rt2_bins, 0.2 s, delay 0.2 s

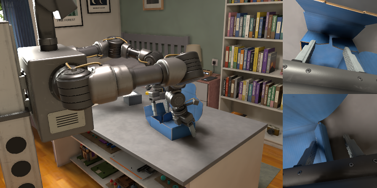R 625 -87 639, 41 1 -91, 0 -100 -1, 65. L 595 107 681, 1 -16 -99, 100 -1 1, 69. Base. Camera -113 -973 1209, 45 83 -31, 87 -49 -3

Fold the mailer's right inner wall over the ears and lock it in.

0 131 130 127 127 121 127 196 128 128 128 128 128 128 92 128 128 128
